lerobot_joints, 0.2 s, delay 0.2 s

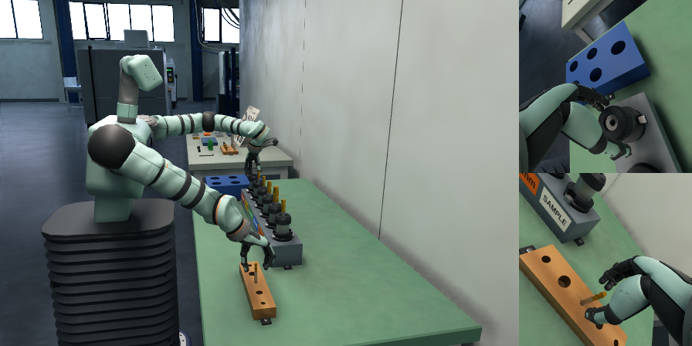R joints 71 112 -96 120 72 -21 41, 410 -445 80, 0 0 -100, 99 14 0, 39, tips 13 12 105, 20 66 106, 5 63 105. L joints 90 52 -74 88 141 -139 -137, 526 204 150, 11 -23 -97, 40 -88 25, 64, tips 13 -1 105, 20 -77 106, 6 -78 106. Torso joints 223. Camera 239 -1313 576, 19 95 -26, 98 -20 1
{"right_j1.pos": 70.9, "right_j2.pos": 111.9, "right_j3.pos": -96.0, "right_j4.pos": 119.6, "right_j5.pos": 71.7, "right_j6.pos": -20.8, "right_j7.pos": 40.5, "right_grip.pos": 49, "right_thumb_x.pos": 12.8, "right_thumb_y.pos": 12.4, "right_thumb_z.pos": 104.6, "right_index_x.pos": 19.6, "right_index_y.pos": 65.5, "right_index_z.pos": 105.6, "right_middle_x.pos": 5.5, "right_middle_y.pos": 63.5, "right_middle_z.pos": 105.0, "left_j1.pos": 89.6, "left_j2.pos": 51.6, "left_j3.pos": -74.1, "left_j4.pos": 88.2, "left_j5.pos": 141.5, "left_j6.pos": -139.3, "left_j7.pos": -137.4, "left_grip.pos": 80, "left_thumb_x.pos": 12.9, "left_thumb_y.pos": -0.9, "left_thumb_z.pos": 104.6, "left_index_x.pos": 20.1, "left_index_y.pos": -77.5, "left_index_z.pos": 105.7, "left_middle_x.pos": 5.7, "left_middle_y.pos": -77.9, "left_middle_z.pos": 105.8, "t1.pos": 223.1}

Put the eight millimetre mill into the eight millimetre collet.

{"right_j1.pos": 69.9, "right_j2.pos": 110.9, "right_j3.pos": -96.5, "right_j4.pos": 119.0, "right_j5.pos": 67.7, "right_j6.pos": -19.7, "right_j7.pos": 43.6, "right_grip.pos": 32, "right_thumb_x.pos": 12.8, "right_thumb_y.pos": 18.7, "right_thumb_z.pos": 104.6, "right_index_x.pos": 19.6, "right_index_y.pos": 56.3, "right_index_z.pos": 105.6, "right_middle_x.pos": 5.5, "right_middle_y.pos": 55.4, "right_middle_z.pos": 105.0, "left_j1.pos": 96.0, "left_j2.pos": 51.0, "left_j3.pos": -82.8, "left_j4.pos": 80.5, "left_j5.pos": 152.4, "left_j6.pos": -131.3, "left_j7.pos": -115.4, "left_grip.pos": 80, "left_thumb_x.pos": 12.9, "left_thumb_y.pos": -0.5, "left_thumb_z.pos": 104.6, "left_index_x.pos": 19.6, "left_index_y.pos": -78.0, "left_index_z.pos": 105.7, "left_middle_x.pos": 5.8, "left_middle_y.pos": -78.5, "left_middle_z.pos": 105.7, "t1.pos": 223.1}
